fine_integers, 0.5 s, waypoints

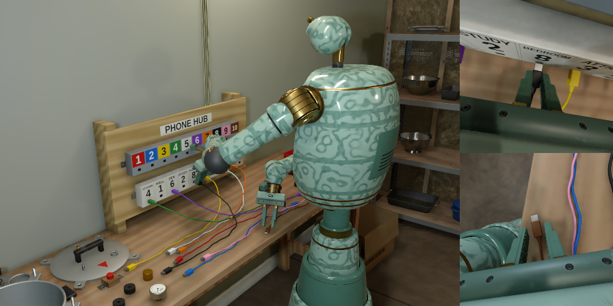R 208 153 32, -20 47 -86, 93 38 0, 26. L 554 178 134, 50 0 -86, 1 -100 1, 14. Base. Camera -653 1362 818, 62 -72 -32, -76 -65 -2
20776,15299,3153,-14858,-22098,-4046,2629,55417,17769,13381,30290,115,8195,1416,0,0,0

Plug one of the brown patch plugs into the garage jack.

20783,15300,2154,-14678,-22233,-4027,2629,57115,17824,13424,30324,49,8099,15,46,6,4
